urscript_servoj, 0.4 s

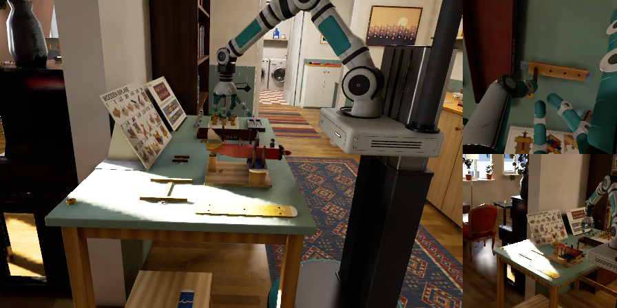R joints 34 33 96 1 52 -79, 528 -313 140, 0 1 -100, 71 71 1, 22, tips 0 -19 146, 113 -37 129, 11 16 147, -11 15 147, -113 -37 129. Torso joints 709. Base. Camera 514 1087 455, -1 -94 -34, -100 0 4
servoj([0.5943, 0.5677, 1.6716, 0.0111, 0.9115, -1.3864])
rq_move(220)
set_thumb([0.000, -0.019, 0.146])
set_index([0.113, -0.037, 0.129])
set_middle([0.011, 0.016, 0.147])
set_ring([-0.011, 0.015, 0.147])
set_little([-0.113, -0.037, 0.129])
set_torso([0.709])
set_base([0.000, 0.000, 0.0000])

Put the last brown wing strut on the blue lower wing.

servoj([0.6038, 0.6248, 1.6462, 0.0068, 0.8711, -1.3928])
set_thumb([0.000, -0.018, 0.146])
